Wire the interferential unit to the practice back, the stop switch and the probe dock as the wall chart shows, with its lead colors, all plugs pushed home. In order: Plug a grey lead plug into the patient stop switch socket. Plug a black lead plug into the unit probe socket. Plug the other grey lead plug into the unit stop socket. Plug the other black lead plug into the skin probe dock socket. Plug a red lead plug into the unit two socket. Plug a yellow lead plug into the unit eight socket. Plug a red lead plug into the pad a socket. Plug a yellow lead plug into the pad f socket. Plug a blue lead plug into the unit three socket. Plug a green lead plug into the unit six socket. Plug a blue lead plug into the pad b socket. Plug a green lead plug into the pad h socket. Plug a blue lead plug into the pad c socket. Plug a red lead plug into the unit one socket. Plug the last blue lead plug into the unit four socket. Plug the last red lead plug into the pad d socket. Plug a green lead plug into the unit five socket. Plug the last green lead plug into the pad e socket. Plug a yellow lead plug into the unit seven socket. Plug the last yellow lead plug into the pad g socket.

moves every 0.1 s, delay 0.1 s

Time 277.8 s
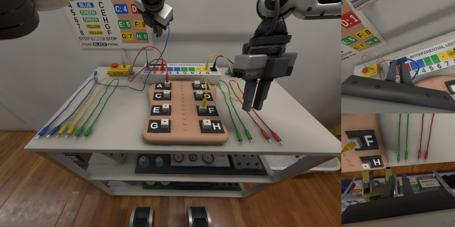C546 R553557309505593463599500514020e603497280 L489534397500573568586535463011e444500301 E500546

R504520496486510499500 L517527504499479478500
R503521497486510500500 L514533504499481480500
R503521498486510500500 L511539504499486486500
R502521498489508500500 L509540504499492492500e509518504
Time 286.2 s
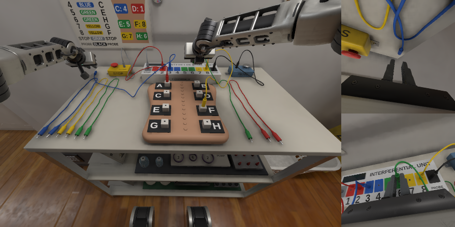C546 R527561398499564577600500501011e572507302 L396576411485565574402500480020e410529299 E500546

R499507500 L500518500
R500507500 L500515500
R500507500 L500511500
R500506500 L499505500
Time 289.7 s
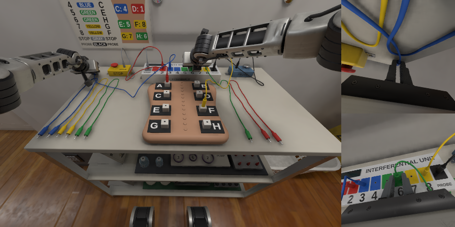C546 R526568397499563577600500501020e573512303 L396583411486565574402500481011e411533299 E500546

R507475478489500500500 L511464483500498496500
R508478474483501500500 L517461480500496492500
R509480469481500500500 L523461479500492486500
R512483465481500500500 L528463480500489481500
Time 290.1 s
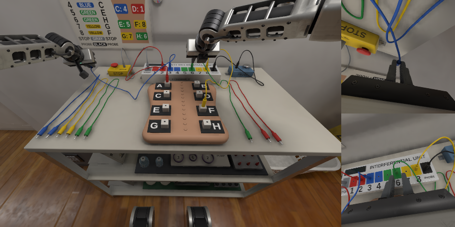C546 R529558388500573568600500500020e578504300 L401569404487566574403506478011e401519292 E500546

R514485462481500500500 L533465481500488479500
R516488460481500500500 L536467482499488479500
R518491458481500500500 L538469483499488480500
R518494457481501500500e514492488 L540471483498488481500e503482495
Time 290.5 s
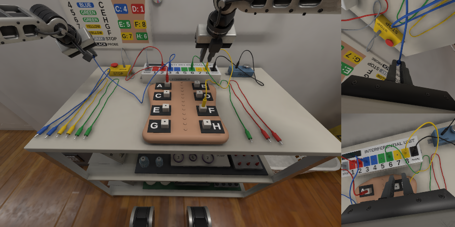C546 R535551372500589545600500501020e585499295 L415553395494568573414534461011e397510287 E500546

R519496456480501500500e514493488 L541474483498489481500e506482497
R520498455480500500500 L543476483498489481500
R520501455481500500500 L544478484498488482500
R520504455481501499500 L545480485497488482500
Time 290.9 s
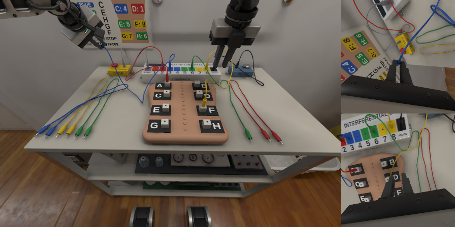C546 R543548352499598518600501500020e592497289 L433541387502571570436555446011e399502285 E500546

R520507456480501500500 L546482485497488482500
R520509458480501500500 L547483486497488482500
R519512460481500500500 L548486486496488482500
R517515462481500500500 L548488486496488482500e520487506
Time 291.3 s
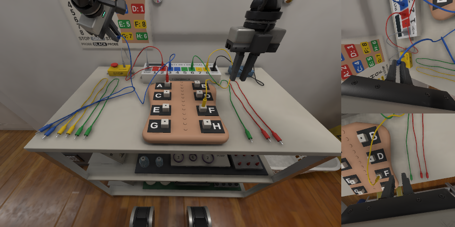C546 R552551333499599490600501499020e600499285 L454532381508573568464566434011e404497286 E500546

R516518465480501500500 L549490487495487482500e522486505
R515520469480501500500 L550492487495487482500
R513522473481500500500 L550494488494487481500
R511524477482500500500 L550497488494486481500
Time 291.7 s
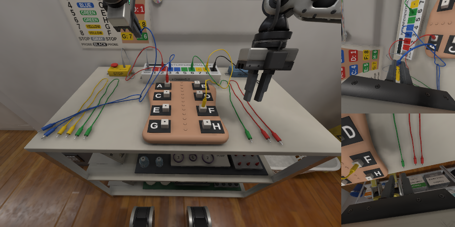C546 R559558318499592461600501498020e605505283 L476528375516574565497566425011e414492289 E500546

R509526483482501500500e498514508 L550501489493485480500
R506526488485501500500 L550504490492484479500
R503524493491500500500 L549509491491483479500
R502519497496500500500 L548514491490483479500
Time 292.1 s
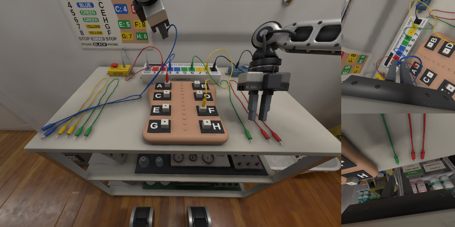C546 R563569309498579439600500498020e605511286 L498528370524575561533553422011e426490293 E500546

R500509499 L544518493490483478500e526505508
L538523495489483478500
L532529497488482479500
L526535499489484482500
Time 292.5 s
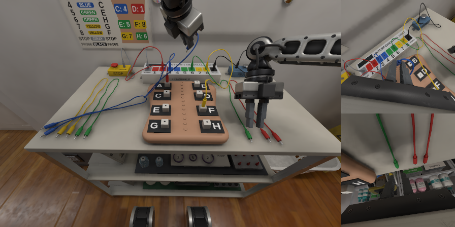C546 R563574308498577436600500498020e605514287 L518536366533575557566524429011e438493298 E500546

L520539500492489487500
L513538501495494492500
L507531502
L503521501
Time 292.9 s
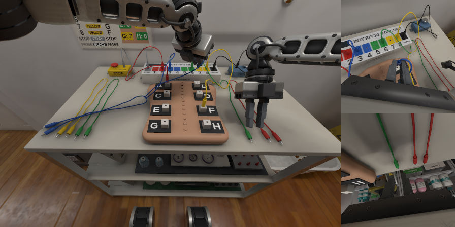C546 R563574309498577436600500498020e605514287 L527553366539575553581500441011e444501302 E500546

L501510500
hold
hold
R501507500 L499505497500499501500
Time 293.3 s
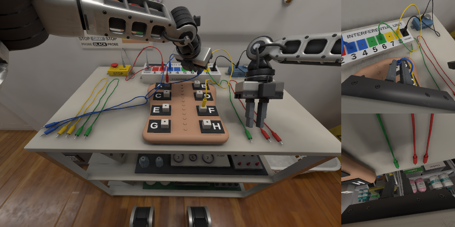C546 R563574309498577436600500498020e605514287 L528558367539575553581500441011e445504303 E500546

R501515500 L499509494499499501500
R501519500 L500509495
R501518500 L500507498
R500515500 L500506500
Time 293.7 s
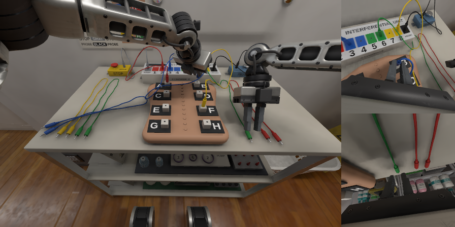C546 R563580309498577436600500497020e605516288 L528561365538576553581500442011e445504303 E500546

R500511500499500500500 L500506500
R500506500 L500506500
L500507500
hold
